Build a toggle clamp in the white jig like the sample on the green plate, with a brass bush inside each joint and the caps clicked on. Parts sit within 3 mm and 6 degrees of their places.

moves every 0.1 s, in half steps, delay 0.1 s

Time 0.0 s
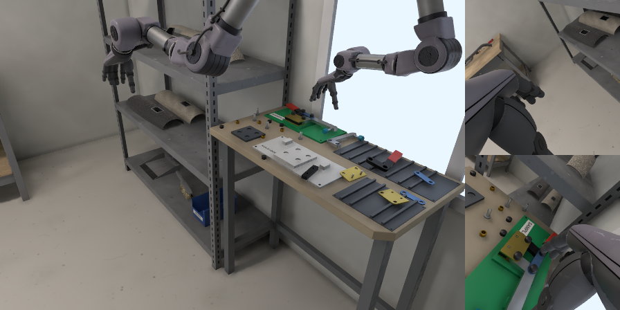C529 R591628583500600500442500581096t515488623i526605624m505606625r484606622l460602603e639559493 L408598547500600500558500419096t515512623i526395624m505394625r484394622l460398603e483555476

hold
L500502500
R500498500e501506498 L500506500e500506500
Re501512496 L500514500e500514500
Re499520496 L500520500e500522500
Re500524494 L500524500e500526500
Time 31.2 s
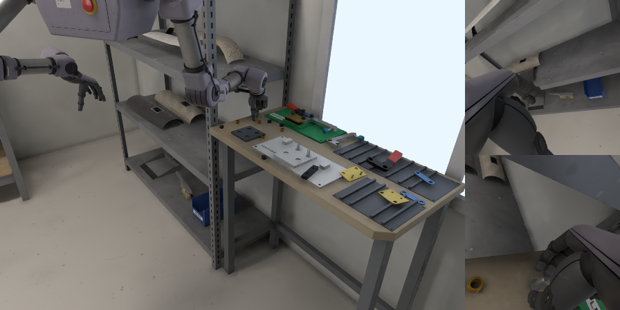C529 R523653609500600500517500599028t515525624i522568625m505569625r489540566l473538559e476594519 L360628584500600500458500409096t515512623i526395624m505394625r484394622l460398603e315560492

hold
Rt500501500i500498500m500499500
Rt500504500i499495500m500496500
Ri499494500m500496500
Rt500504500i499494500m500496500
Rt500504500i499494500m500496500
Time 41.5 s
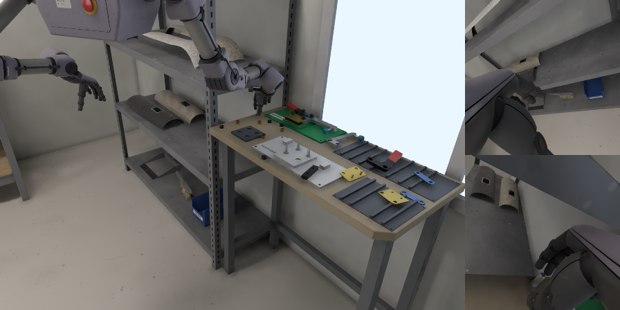C529 R528652624491599513491486599034t514522625i523572626m505571625r489540566l473538559e491585532 L360628584500600500458500409096t515512623i526395624m505394625r484394622l460398603e315560492

hold
hold
Rt501502500i500499500
Rt501506500i500495500m500496500
Rt500506500i499494500m500495500
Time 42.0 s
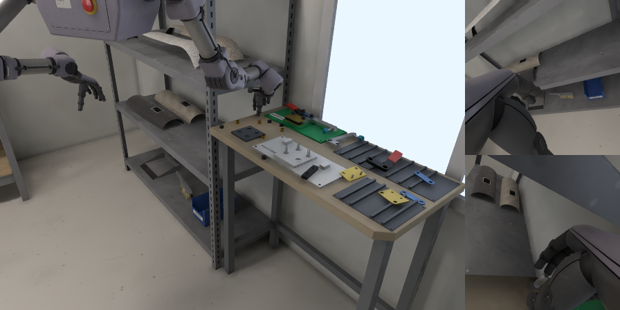C529 R528653624491599513491486599033t515523625i523571626m505571625r489540566l473538559e491585533 L360628584500600500458500409096t515512623i526395624m505394625r484394622l460398603e315560492

Rt500506500i499494500m500495500
Rt500505500i499494500m500495500
Rt500505500i499494500m500495500
Rt500505500i499494500m500495500
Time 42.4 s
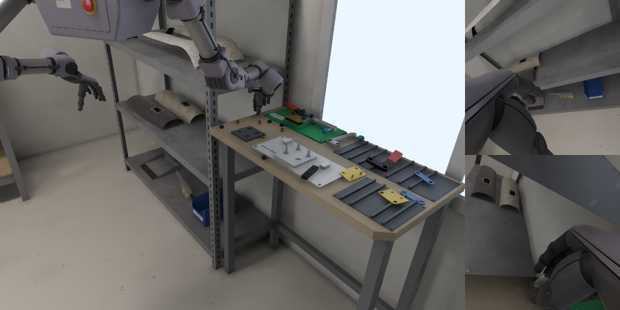C529 R528653624491599513491487599020t515530625i522564626m505565625r489540566l473538559e491585533 L360628584500600500458500409096t515512623i526395624m505394625r484394622l460398603e315560492

Rt500505500i499494500m500495500
Rt500505500i499493500m500495500
Rt500506500i499493500m500495500
Rt500506500i499494499m500495500
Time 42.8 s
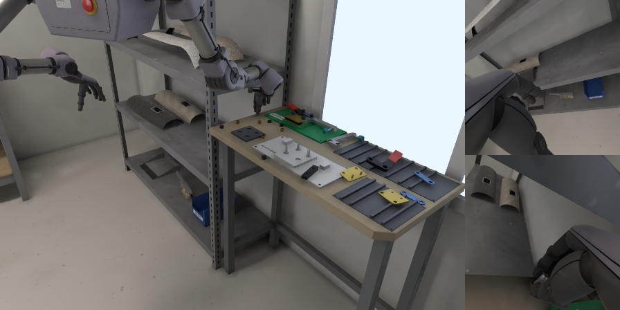C529 R528653624491599513491487599005t515537625i521555626m505558626r489540566l473538559e491585533 L360628584500600500458500409096t515512623i526395624m505394625r484394622l460398603e315560492

R506486491t500503499i500496499m500499499
R514468480t501511495i500494497m500496497r500500498l500500499
R515458473t502519492i499491496m500492495r500500497l500500497
R508458472t503522491i499490496m500489495r500500497
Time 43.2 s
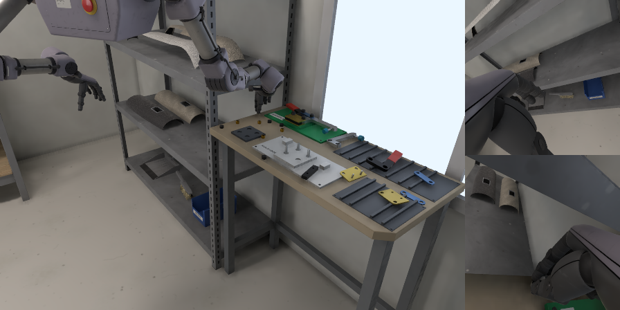C529 R530649622491599513491487599000t515539624i521551625m505557625r489540565l473538559e491587528 L360628584500600500458500409096t515512623i526395624m505394625r484394622l460398603e315560492

R497460460t502520492r500500497l500500498
R488458444497500500500i499494497m500488494r500500497l500500498
R482462421496500499500i499493497m500487494r500500497l500500498
R481466405496500499500t503519492r500500497l500500498
